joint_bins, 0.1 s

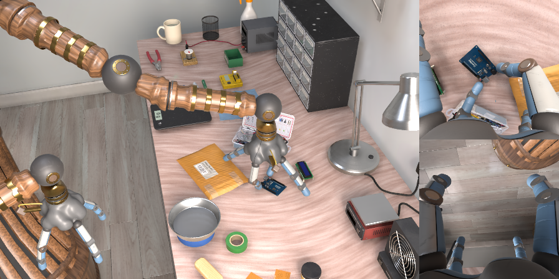R joints 28 41 -94 105 42 -99 -15, 494 52 2, 0 0 -100, 0 100 0, 195, tips 0 -110 179, 109 0 179, 0 109 179, -109 0 179. L joints 10 64 68 31 -58 -78 54, 813 576 18, 0 0 -100, 6 -100 0, 49, tips 0 34 179, 146 0 157, 0 -34 178, -146 0 158. Torso joints 365. Camera 1379 -327 1087, -50 57 -65, 78 63 -5

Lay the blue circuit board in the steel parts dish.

128 128 128 128 128 128 128 255 128 128 128 128 128 128 128 128 128 128 128 128 128 128 128 128 128 128 128 65 128 128 128 128 128 128 128 128 128 128 128 128 128
